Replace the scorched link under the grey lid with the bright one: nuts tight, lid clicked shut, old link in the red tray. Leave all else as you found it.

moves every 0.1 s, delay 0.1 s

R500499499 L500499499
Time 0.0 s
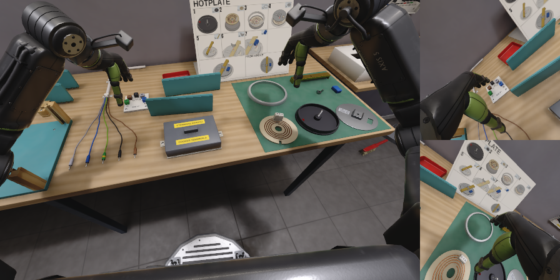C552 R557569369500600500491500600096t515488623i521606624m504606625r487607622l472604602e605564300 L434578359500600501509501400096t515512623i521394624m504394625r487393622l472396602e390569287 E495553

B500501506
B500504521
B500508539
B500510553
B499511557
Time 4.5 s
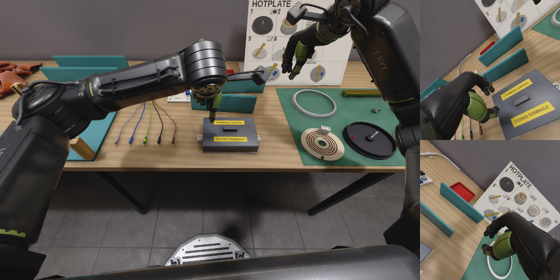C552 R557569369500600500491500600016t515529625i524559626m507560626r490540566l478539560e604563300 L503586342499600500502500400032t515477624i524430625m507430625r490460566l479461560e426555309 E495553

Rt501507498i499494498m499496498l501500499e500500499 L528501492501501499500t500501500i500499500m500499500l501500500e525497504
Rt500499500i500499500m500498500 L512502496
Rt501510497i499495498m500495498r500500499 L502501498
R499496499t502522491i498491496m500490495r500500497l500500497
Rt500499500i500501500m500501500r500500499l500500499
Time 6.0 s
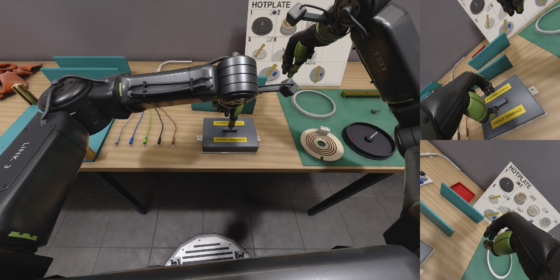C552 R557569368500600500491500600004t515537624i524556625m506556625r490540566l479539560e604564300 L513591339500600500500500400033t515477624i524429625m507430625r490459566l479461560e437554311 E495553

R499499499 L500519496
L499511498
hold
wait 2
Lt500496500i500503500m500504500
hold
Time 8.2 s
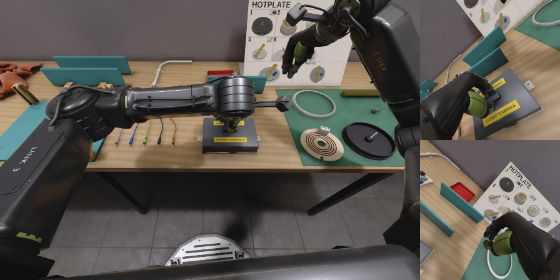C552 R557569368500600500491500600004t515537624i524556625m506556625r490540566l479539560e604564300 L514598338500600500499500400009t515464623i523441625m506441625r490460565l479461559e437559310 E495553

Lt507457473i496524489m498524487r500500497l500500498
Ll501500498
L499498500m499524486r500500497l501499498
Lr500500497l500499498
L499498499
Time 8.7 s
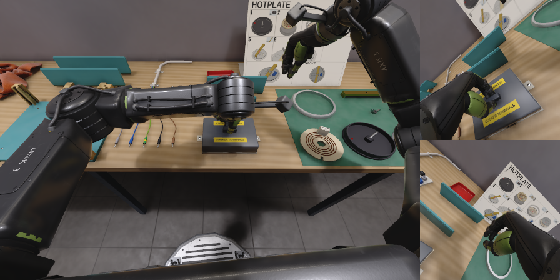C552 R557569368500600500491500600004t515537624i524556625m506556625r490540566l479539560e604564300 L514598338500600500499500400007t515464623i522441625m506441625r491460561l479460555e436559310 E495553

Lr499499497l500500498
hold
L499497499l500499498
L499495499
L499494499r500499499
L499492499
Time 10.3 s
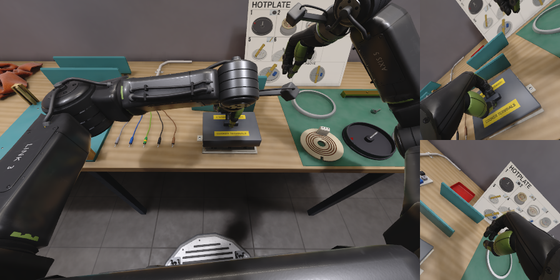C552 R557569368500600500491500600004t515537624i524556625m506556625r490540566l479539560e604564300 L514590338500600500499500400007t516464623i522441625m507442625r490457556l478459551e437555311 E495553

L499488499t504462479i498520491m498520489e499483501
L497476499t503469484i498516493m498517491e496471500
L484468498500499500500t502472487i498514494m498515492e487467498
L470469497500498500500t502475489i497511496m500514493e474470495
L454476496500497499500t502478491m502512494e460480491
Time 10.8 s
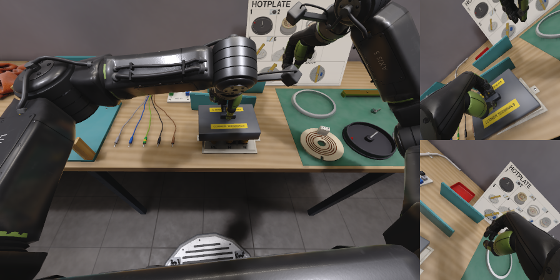C552 R557569368500600500491500600004t515537624i524556625m506556625r490540566l479539560e604564300 L509581337500600500500500400008t515464623i523441625m504441625r490457556l478459551e434546310 E495553

L443485495499496499500t501479492i498511496e450493487
L438488495499495500500t501480492i498510496m499512494e448497483
L438488496500495501500t501480492
L439489498500495501500t501481493i499509497m499511495
L439490501500495500500
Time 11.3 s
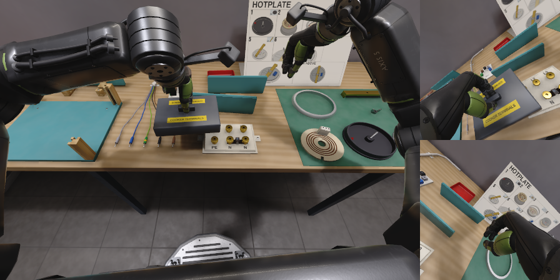C552 R557569368500600500491500600004t515537624i524556625m506556625r490540566l479539560e605564300 L480573335500600500508500400009t515465624i524441625m506441625r490457556l478459551e409540302 E495553

L439491505500496500500
L438492508500496500500
L439494512500495500500e465504467
L440495515500495501500e470502468
L441495518500495501500e475504471
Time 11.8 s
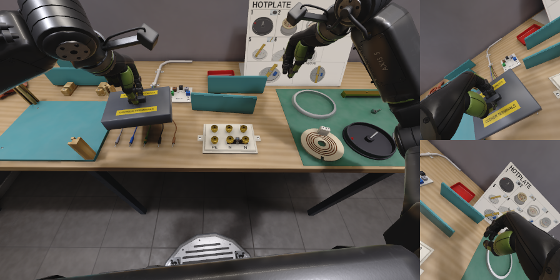C552 R558569368500600500491500600004t515537624i524556625m506556625r490540566l479539560e605564300 L447570340500600500517500401009t515465624i524441625m506441625r490457556l478459551e386543285 E495553

L442495519500495500500e480504474
L445496518500495500500e485506479
L451496516500496500500e489507484
L462497512500497501500
L473497508501498501500t501482493i498508497m499510495
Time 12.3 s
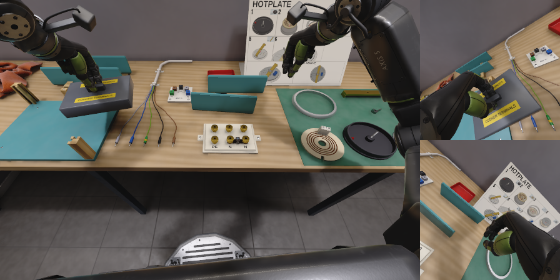C552 R558569368500600500491500600004t515537624i524556625m506556625r490540566l479539560e605564300 L419568350501600499525499403009t515465624i524441625m506441625r490457556l478459551e376545273 E495553

L486498504
L495498501
hold
hold
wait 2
L502499499
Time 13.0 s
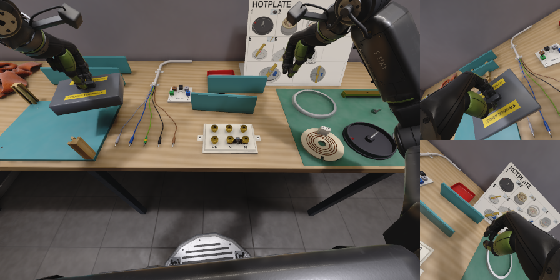C552 R557569368500600500491500600004t515537624i524556625m506556625r490540566l479539560e605564300 L413567352500600500526500403009t515465624i524441625m505441625r490457556l478459551e375545271 E495553

hold
hold
L501498499
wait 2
R495503493500507500500
R490507487500515500500
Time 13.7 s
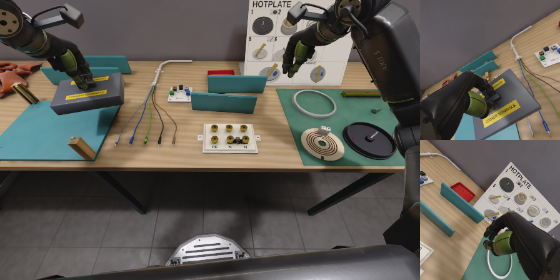C552 R558569368500600500491500600004t515537624i524556625m506556625r490540566l479539560e605564300 L414567352500600500526500403009t515465624i524441625m505441625r490457556l478459551e375545271 E495553

R483511480500523500500e497494504
R479513475500528500500e495485507
R478514474500530500500e492483510
R478514475500529500500e486483514
R478513477499527500500e484469515 L500499499
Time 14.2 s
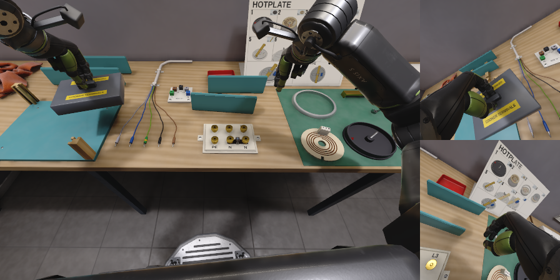C552 R549576358500600500533500595004t515537624i524556625m506557625r490540566l479539560e602560303 L414567352500600500526500403009t515465624i524441625m505441625r490457556l478459551e375545271 E495553

R478514476499528500500e483453514 Le500501500
R480514475499530500500e478448513
R479515474500532500500e468452514
R478517473500536500500e461459514
R478520473500537500500e456471514
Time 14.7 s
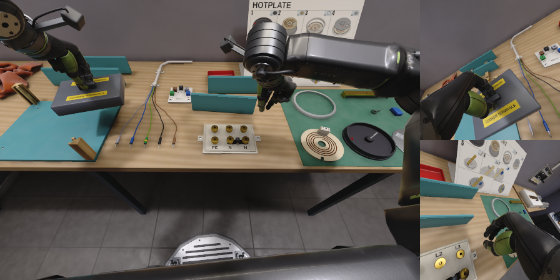C552 R537584345500600500576500565004t515537624i524556625m506557625r490540566l479539560e591539310 L414568352500600500526500403009t515465624i524441625m505441625r490457556l478459551e375546271 E495553

R478524473499534500500e457480512
R482522478499528500500e464488509
R487517483500522501500e474492505
R493510490500514501500e486494502
hold
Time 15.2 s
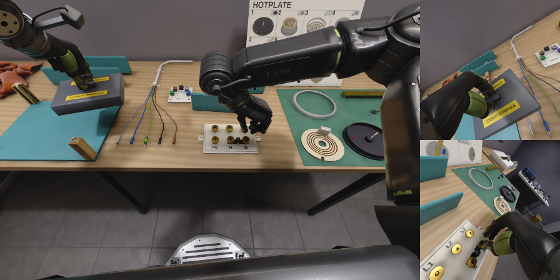C552 R527595333500600500599499514004t515537624i524556625m506557625r490540566l479539560e572528316 L414568352500600500526500403009t515465624i524441625m505441625r490457556l478459551e375546271 E495553

hold
R501499499
hold
R501504499
R501511498e497501501
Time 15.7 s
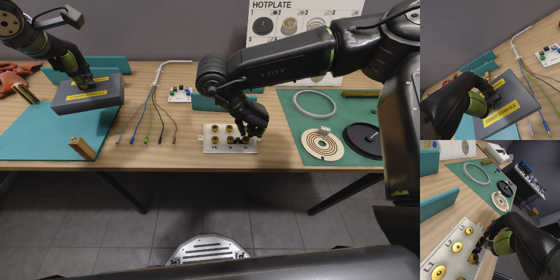C552 R526596333500600500600500509004t515537624i524556625m506557625r490540566l479539560e570527316 L414568352500600500526500403009t515465624i524441625m505441625r490457556l478459551e375546271 E495553

R502514498e497501501
R501512499
R501508499500486500500
R500506499500465501500i500501501
R500506499499451501500
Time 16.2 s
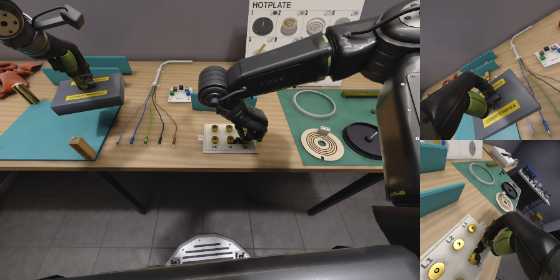C552 R526601333501600501597499523003t515537624i523555624m506556625r490540566l479539560e570528316 L414568352500600500526500403009t515465624i524441625m505441625r490457556l478459551e375546271 E495553

R501506498499446501500i501502501m500502501
R501506498499445501500i501503501e535496486
R501506498499446501500e541499482
R501506497499446500500i502505502e548502477
R501505497499445500500m500503502e551508472
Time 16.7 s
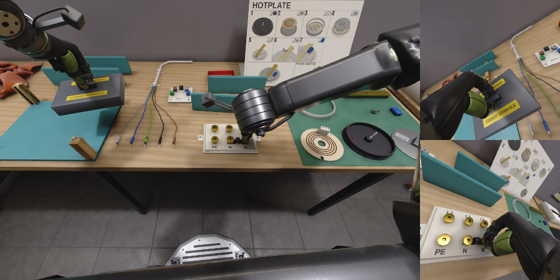C552 R526601333500600501536499593002t515537624i523554624m506555624r490540566l479539560e586524310 L414568352500600500526500403009t515465624i524441625m505441625r490457556l478459551e375546272 E495553

R502505497499446500500i502506503m500504502e550511468
R502506497499447500500i502507503e543512468
R502506498499452500500e533510472 Lt500482494
R502506498499459500500i502508502e521506480
R502507498499464500500i502509502m501503501e511501488
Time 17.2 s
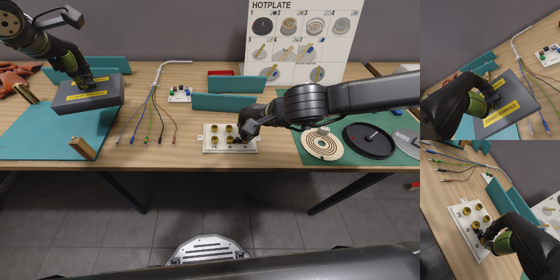C552 R526600333500600501447500585003t515537624i523554625m506557625r490540566l479539560e608527294 L414567352500600500526500403009t515465624i523441625m505441625r490457556l478459551e375546272 E495553

R501504498499471500500e506499493
R501500499499484500500i502509502e505501496
R501497499i502509502
R500496499500499500500m500501501
R500497498500505500500i499497499m500499500e502505500
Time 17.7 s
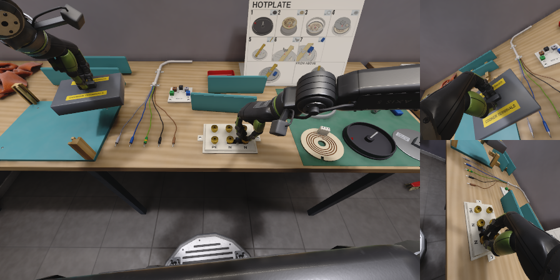C552 R527600332500600500422500563009t515537624i525563627m507559626r490540566l479539560e612527290 L414568352500600500526500403009t515465624i523441625m505441625r490457556l478459551e375546271 E495553

R500499498500518500500i498494499m499498499e502514504
R501500498500530500500e498519509
R500498500501536500500i499497499
R499498500500542500500m500499500
R499499499500548500500
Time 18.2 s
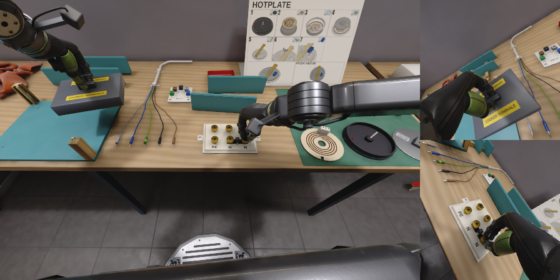C552 R527600332500600500457500590005t515537624i523557625m506557625r490540566l479539560e611533293 L414568352500600500526500403009t515465624i523441625m505441625r490457556l478459551e375546271 E495553

R499500499500553499500
R499499499500557499500
R499499499500560499500
R499500499500561499500e442489526
R500500499499560499500e444476515
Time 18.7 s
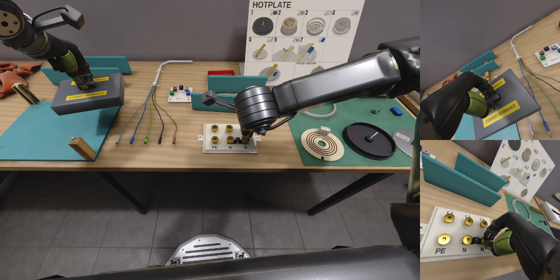C552 R526600332499600500554501584005t515537624i523557625m506557625r490540566l479539560e589530310 L414568352500600500526500403009t515465624i523441625m505441625r490457556l478459551e375546271 E495553

R500499499499560499500e450474508
R500498499499561499500e459483505
R501498500500561499500
R502499500500560499500
R502500500500561500500e495512505
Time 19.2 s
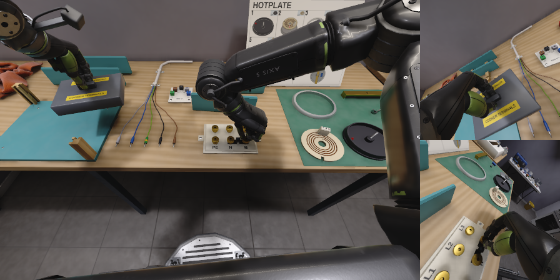C552 R526600333500600500599500488005t515537624i523557625m506557625r490540566l479539560e567522315 L414568352500600500526500403009t515465624i523441625m505441625r490457556l478459551e376546271 E495553

R501499500500561500500
R501499500500560500500
R502499500500560500500
R502499499500560500500
R502499499500560500500
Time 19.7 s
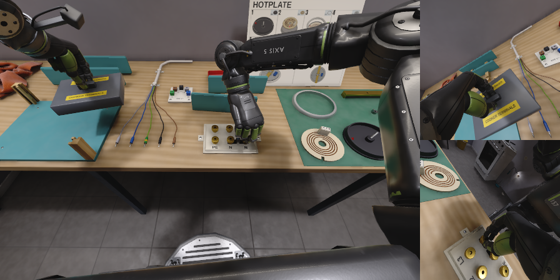C552 R526599333500600500532500405005t515537624i523557625m506557625r490540566l479539560e570528316 L414568352500600500526500403009t515465624i523441625m505441625r490457556l478459551e375546271 E495553

R503499499500559500500
R502501499500547500500
R502506498500524500500
R501507498501492500500
R500505499501463501500
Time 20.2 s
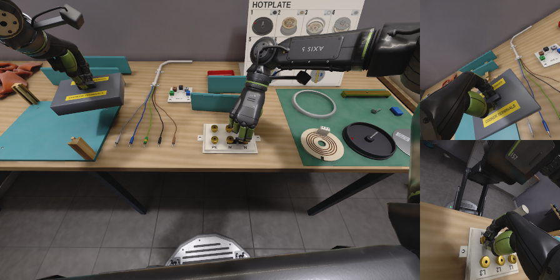C552 R526601333500600500459500409004t515537624i523556625m506556625r490540566l479539560e586530311 L414567352500600500526500403009t515465624i523441625m505441625r490457556l478459551e375546271 E495553

R500505500500445500500i501501501e461502515
R500505500500438500500m500502501e458495512
R500505500501438500500e462492508
R501506500501438501500i501501501e473493504
R501506500500438501500m501502501e481492501
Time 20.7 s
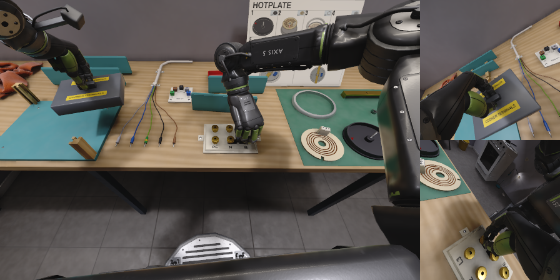C552 R526600333500600500554500416004t515537624i524556625m506556625r490540566l479539560e570528317 L414568352500600500526500403009t515465624i523441625m505441625r490457556l478459551e376546272 E495553

R501506500500437500500
R500506500500437500500
R500506500500438501500i501503502
R500506500500438501500e512490494
R500507500500438501500e520491492
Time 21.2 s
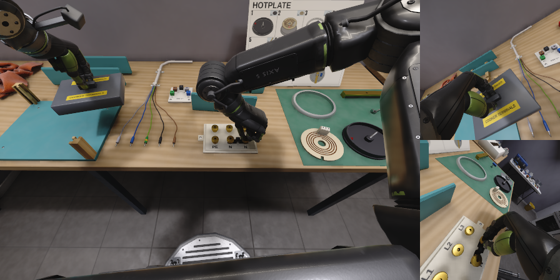C552 R527600333500600500599500511004t515537624i524555625m507557625r490540566l479539560e566522316 L414568352500600500526500403009t515465624i523441625m505441625r490457556l478459551e376546272 E495553

R500507499499437501500i501504501m499501500e531498491
R500507498499437501500i501506501
R500507498499438501500
R500506498499437500500i501507502 Lt501481493
R501506497499440500500e554508470
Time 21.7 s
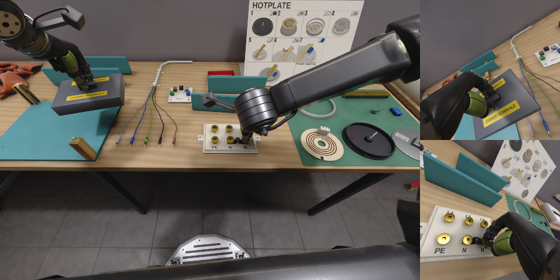C552 R526601333499600500533500594003t515537624i523554624m506557625r490540566l479539560e585519308 L414568352500600500526500403009t515465624i523441625m505441625r490457556l478459551e375546272 E495553

R501506497500442500500i502508502
R501506497500447500500m501502502
R502506497500456499500i502509503
R501506497500464499500i502509503e514500486
R501506497499467499500i502508503e505494492
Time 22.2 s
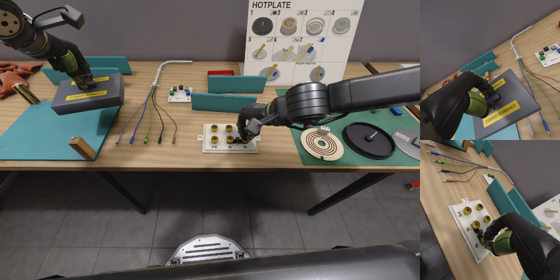C552 R526600333500600500445500584004t515537624i523555625m506556625r490540566l479539560e607523293 L413567352500600500526500403009t515465624i523441625m505441625r490457556l478459551e375546272 E495553

R501504498499472500500
R501500498500484500500i503509502
R500497498
R500497498i502506501e502502499
Ri499496499
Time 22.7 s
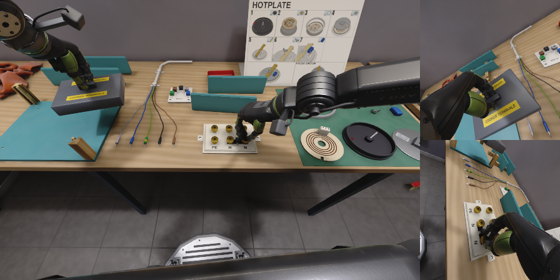C552 R527600332500600500422500563009t515537624i526563627m507558626r490540566l479539560e609520289 L414568352500600500526500403009t515465624i523441625m505441625r490457556l478459551e375546271 E495553

Ri498493499m500499499
Ri498494499
Ri499497499
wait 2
R501499500
hold
